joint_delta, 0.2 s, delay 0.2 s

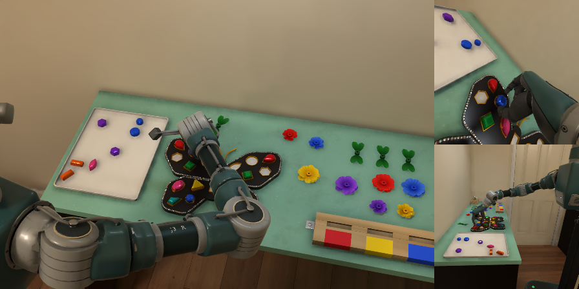R joints 62 42 -76 92 53 -49 25, 614 -86 818, 4 1 -100, 86 50 4, 22, tips 15 21 124, 15 70 125, 6 44 64, -10 43 56, -22 42 51. Torso joints 667. Base. Camera -218 -618 1967, 57 31 -76, 44 -90 -4

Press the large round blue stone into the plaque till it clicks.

R525466494451523499480501t500499500i500502500m500499509r500497508l501497508 B500500500
